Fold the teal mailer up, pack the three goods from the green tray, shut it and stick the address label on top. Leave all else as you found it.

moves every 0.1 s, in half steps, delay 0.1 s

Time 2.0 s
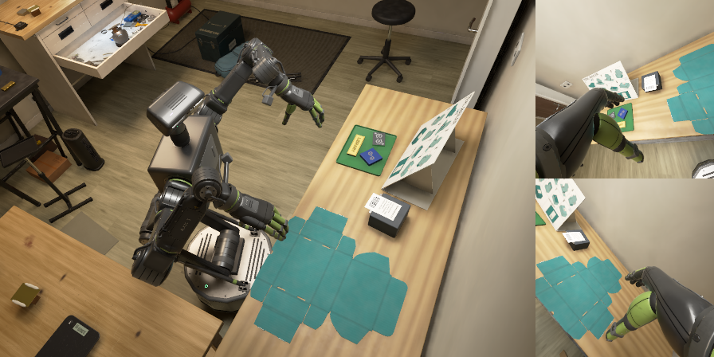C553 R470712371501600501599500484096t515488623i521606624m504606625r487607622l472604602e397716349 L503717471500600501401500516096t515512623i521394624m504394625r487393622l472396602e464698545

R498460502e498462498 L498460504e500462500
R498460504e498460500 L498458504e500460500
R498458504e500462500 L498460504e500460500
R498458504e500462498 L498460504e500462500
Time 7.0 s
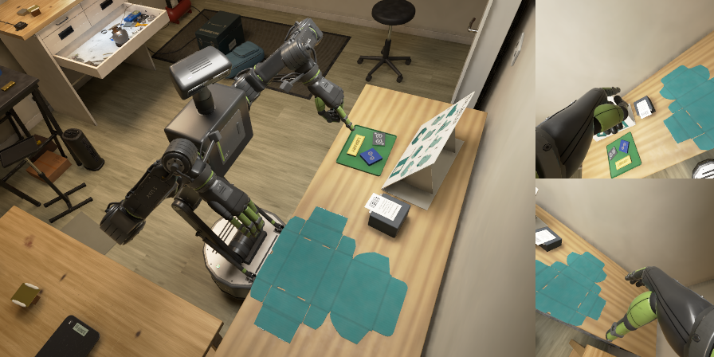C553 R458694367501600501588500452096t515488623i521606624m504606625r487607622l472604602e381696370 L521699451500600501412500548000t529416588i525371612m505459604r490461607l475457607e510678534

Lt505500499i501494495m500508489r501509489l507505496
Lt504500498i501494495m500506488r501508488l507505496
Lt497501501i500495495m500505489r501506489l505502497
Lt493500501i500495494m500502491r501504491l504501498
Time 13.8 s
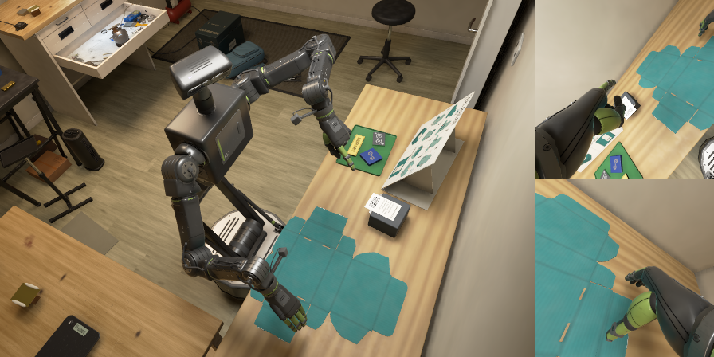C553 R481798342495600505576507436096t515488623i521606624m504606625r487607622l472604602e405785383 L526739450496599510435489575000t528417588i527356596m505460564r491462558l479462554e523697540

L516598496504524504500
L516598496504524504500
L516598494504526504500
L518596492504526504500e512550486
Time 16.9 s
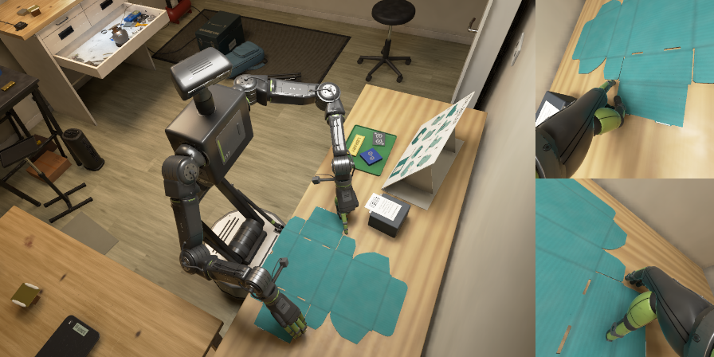C553 R480815341496600503576505435096t515488623i521606624m504605626r487607622l472604602e401792388 L535818444495597524477476594000t528417588i527356596m505460564r491462558l479462554e529742528

Rm500503500
hold
L500502502
L500506502
Rm500504500
L498502500i499501501
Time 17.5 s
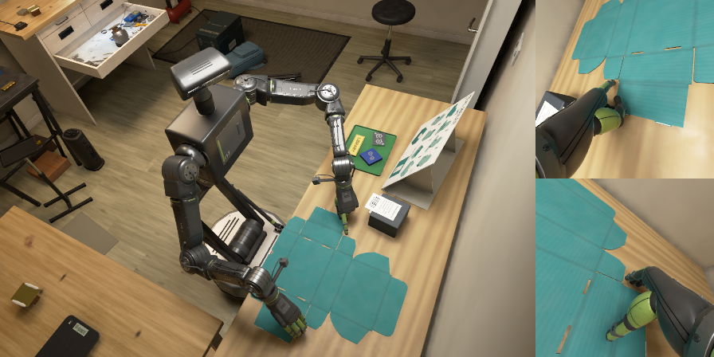C553 R480815341496600503576505435096t515488623i521606624m504606626r487607622l472604602e401792388 L535819445495597523477476594000t528417588i527356596m505460564r491462558l479462554e529743529

Li499502502
Li498502503
Li499503503
R498504506m499504499 L496504502i499503504e500494496
R496504512 L490506500i500503503
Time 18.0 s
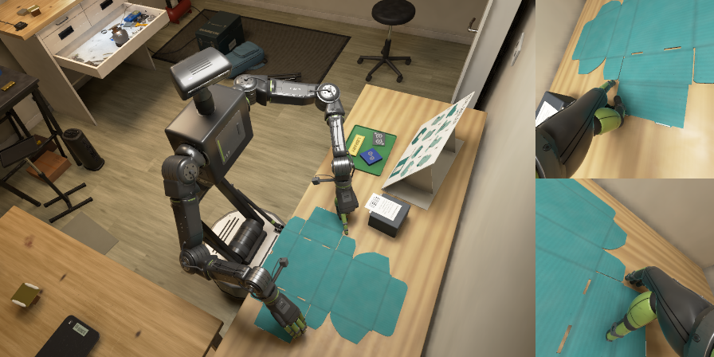C553 R480815341496600503576505435096t515488623i521606624m504606626r487607622l472604602e401792388 L535819444495597523477477595000t528417588i526357597m505460564r491462558l479462554e529743529

R490502516 L482506498
R480502514m501501500 L472506498i503503503
R464502510 L456506499i507502503
R446502505m501496501 L438506501i511503503
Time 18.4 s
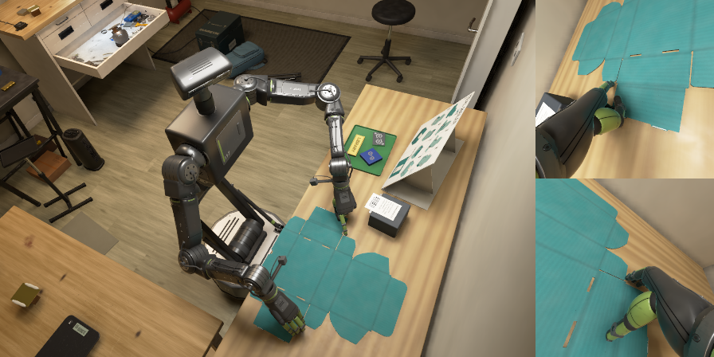C553 R477816344495600503576506435096t515488623i520607624m504612624r487607622l472604602e396793389 L532819443495598521476478595000t528417588i523356597m505460564r491462558l479462554e529742528

R434502503m501495502 L430504501i512504503
R432502501i501498501m500495502 L428504501i512502501
R432504499i501498501m500495502 L430504501i508503502
R432504499i501498501m499494501 L430504501i501504503e498500480
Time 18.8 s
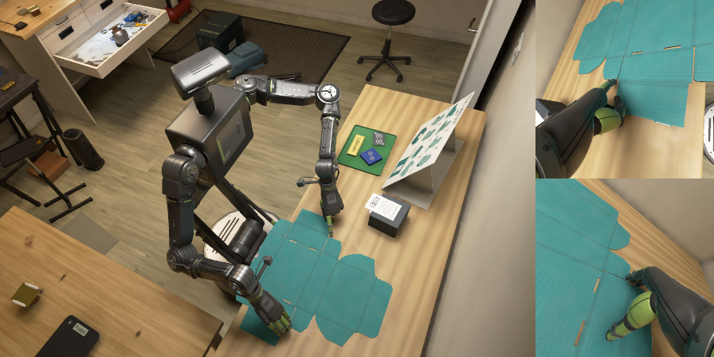C553 R464815344496600503576505435096t515488623i521607624m505610625r487607622l472604602e384793391 L517819443495597522476478595000t528417588i534355595m505460564r491462558l479462554e528743527

R430504501504500502500m499493501 L430504499i492504504
R430506501 L430502499i487505506
R446506499m499494501 L446502501i487505507
R472504502m499494501 L472504504i490504506
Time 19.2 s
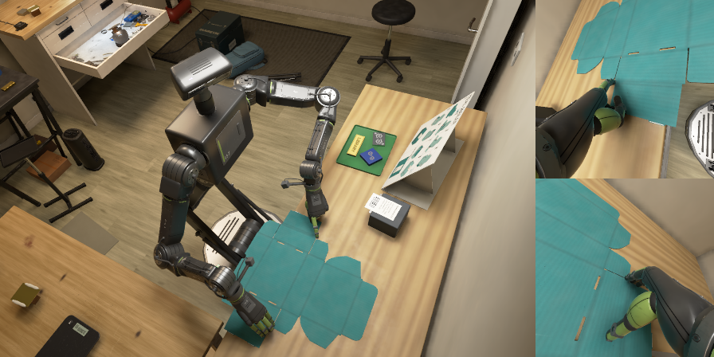C553 R452815343497600503576505435096t515488623i522606624m505608625r487607622l472604602e374792394 L505819443495597522476478595000t528417588i525356595m505460564r491462558l479462554e528744524

R490504502m498494501 Li500505507
Ri499499500m498494501 Li512505507
Rm498494501 Li512499500
R494504504i499500500 L492504506i513496495
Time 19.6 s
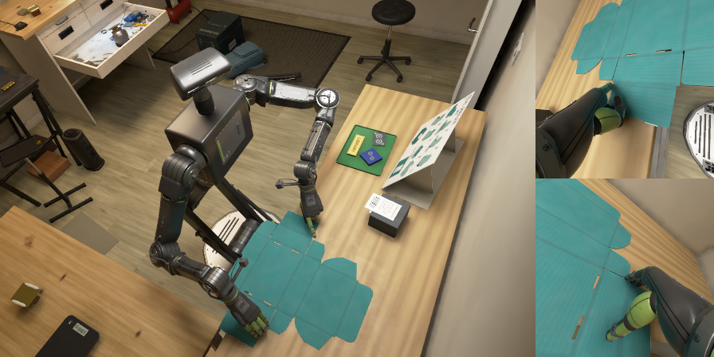C553 R449815343496600503576505436096t515488623i521605624m504607625r487607622l472604602e372792395 L502819442495598521476478595000t528417588i520356596m505460564r491462558l479462554e528744523

R492506504m499494502 L486504508i513497494
R490506506 L486502508i513497494
R490506506 L486500508i511497494
R492506506i501500500 L490500506i506497494
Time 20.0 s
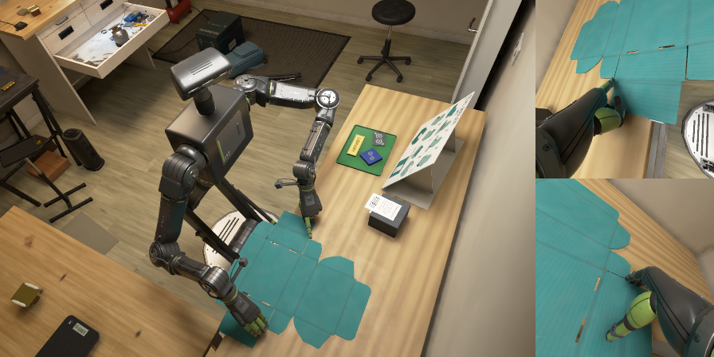C553 R448815344496600503576505435096t515488623i520605624m503607625r487607622l472604602e371792396 L500820444494597523476477594000t528417588i533352590m505460564r491462558l479462554e528745523

R494506506 Li497498497
Ri501500500 Li488499500
Li487501503
Ri501501500m500493501 Li487503504
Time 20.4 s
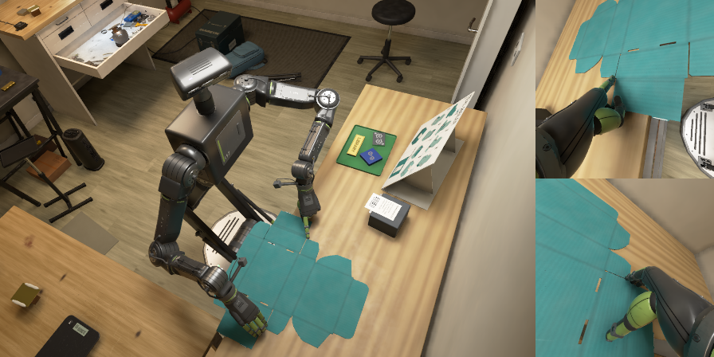C553 R447815344497600503576505435096t515488623i521605624m503607625r487607622l472604602e371792396 L499820444494597523477476594000t528417588i528350588m505460564r491462558l479462554e528745523

R496492508 L500478502i490505507
R494464512504498504500m501492501 L504440502498502500500i496508510
R496448526502492500500 L516428498490508500500i504506508e508454520
R497456548502484498500i499501500m501503500 L536448494482514500500i508502503e507470538
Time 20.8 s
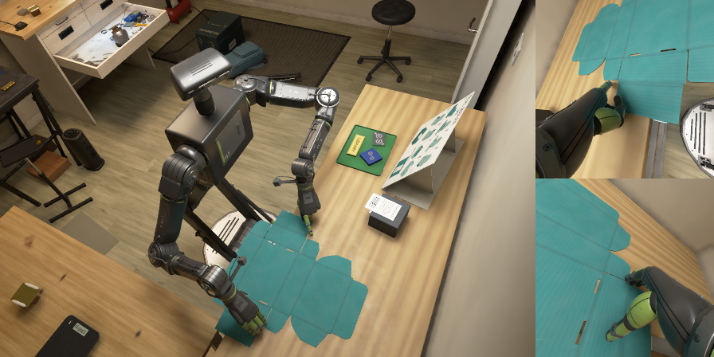C553 R447810345496600504577506436096t515488623i522605624m504600626r487607622l472604602e370790394 L500812443495598522479478595000t528417588i518357597m505460564r491462558l479462554e529739525

R499474564502478498500m500506499 L550474489476518500500i507499499
R501486570504476498500 L556490485474520500500
R501494570504476496500e488510522 L554498483474520500500i502499499
R499498568504476496500m500501500e488512526 L552504481474520502500
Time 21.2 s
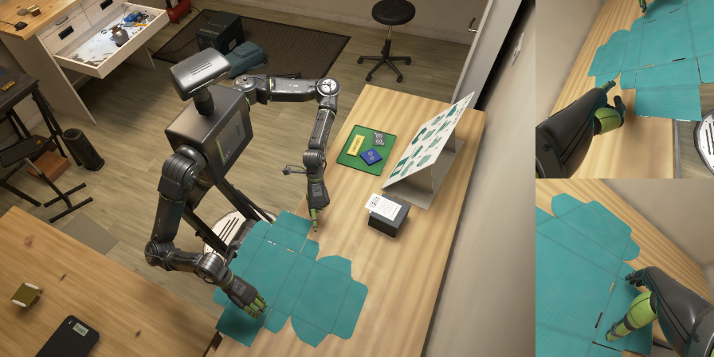C553 R447806359497600505586506450096t515488623i521606624m504605625r487607622l472604602e367791397 L511807440497600505493495600000t528417588i526357597m505460564r491462558l479462554e529739534

R499498568504476496500 L552506479474520502500
R501498566502476496500 L552504479472520500500
R503500568502476496500 L554504477472520500500
R503502570502476496500 L554504475472520500500
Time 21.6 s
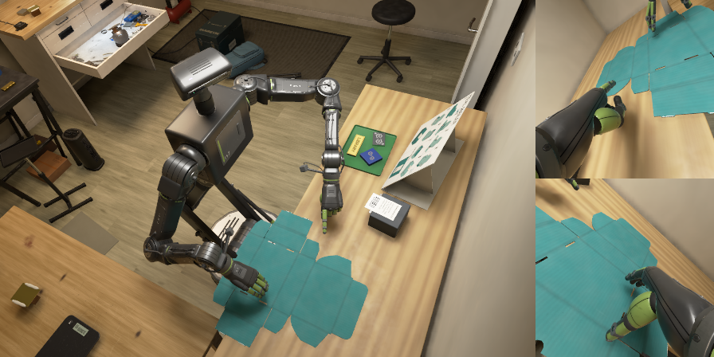C553 R448806373498600507594504467096t515488623i521606624m504606625r487607622l472604602e364793402 L523808433495599486508515599000t528417588i527356597m505460564r491462558l479462554e528746537

R503514562500480496500 L552504473472520498500
R501536546496490496500 L552504473472520498500
R502540530494498498500 L540504479478516500500
R500528516494502500500
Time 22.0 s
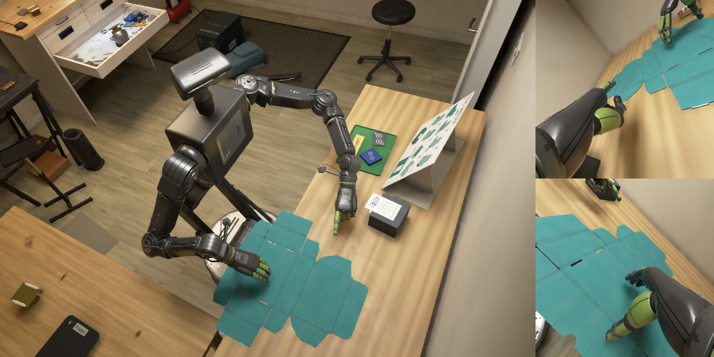C553 R449812385500600505598501478096t515488623i521606624m504606625r487607622l472604602e360795410 L535810426491594467521534592000t528417588i527356597m505460564r491462558l479462554e524760533

R500518506494504500500
R500514504496504500500 L498496502
R500510504
R498508502498502500500
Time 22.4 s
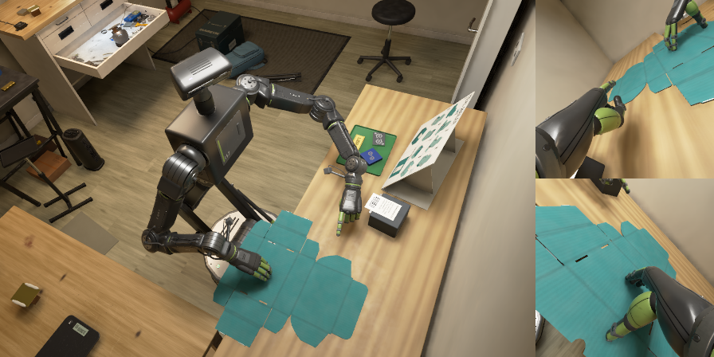C553 R449816386501600501597500476096t515488623i521606624m504606625r487607622l472604602e360796413 L535810425491593465523536590000t528417588i527356597m505460564r491462558l479462554e524761533

hold
hold
R498510502496500492500m500501501 L498502500
R496514502492500482500 L498506498
